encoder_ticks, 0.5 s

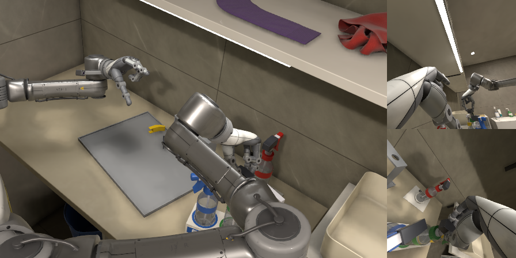R joints 86 55 -78 120 52 -101 76, 654 -191 263, 2 -42 -91, 100 -4 5, 16, tips 16 33 134, 25 64 135, 9 66 135, -11 47 60. L joints 34 57 -35 86 -2 60 101, 603 219 308, -11 -96 -27, -36 29 -89, 74, tips 9 10 133, 16 -113 134, 7 -47 81, -11 -43 72. Torso joints 713. Base. Camera 29 -606 976, 55 55 -63, 76 -65 10
3024,2668,1166,3417,2636,894,2910,16,16,33,134,25,64,135,9,66,135,-11,47,60,2432,2701,1645,3027,2020,2736,3192,74,9,10,133,16,-113,134,7,-47,81,-11,-43,72,713,0,0,2048

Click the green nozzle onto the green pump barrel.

3003,2662,1154,3417,2611,902,2920,1,29,81,107,21,38,123,5,44,123,-11,47,60,2432,2701,1645,3027,2020,2736,3192,74,8,11,133,16,-113,135,7,-47,81,-11,-43,72,713,0,0,2048
